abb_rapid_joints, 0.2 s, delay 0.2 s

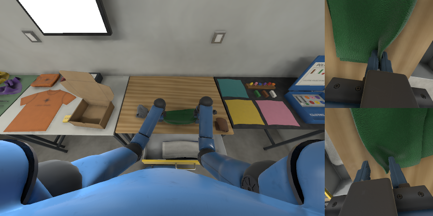R joints 7 13 95 0 -108 -97, 504 -272 842, -1 -1 -100, 100 0 -1, 42. L joints -25 19 82 -1 -100 -65, 511 19 822, 2 1 -100, -100 0 -2, 9. Torso joints 688. Base. Head 0 56. Camera 101 0 1601, 56 0 -83, 0 -100 0
T_ROB_R: MoveAbsJ [7.3,12.7,94.6,-0.5,-107.9,-97.3], vmax, fine, tool0;
T_ROB_R: g_MoveTo 42.3;
T_ROB_L: MoveAbsJ [-25.0,18.9,82.1,-0.8,-100.4,-65.3], vmax, fine, tool0;
T_ROB_L: g_MoveTo 8.6;
Set_torso [687.5];
Set_base [0.0,0.0,0.0];
Set_head [0.0,56.0];

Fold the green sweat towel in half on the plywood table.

T_ROB_R: MoveAbsJ [9.1,18.3,89.4,-0.4,-107.5,-99.1], vmax, fine, tool0;
T_ROB_L: MoveAbsJ [-24.9,19.0,81.9,-0.8,-100.5,-65.3], vmax, fine, tool0;
T_ROB_L: g_MoveTo 4.9;
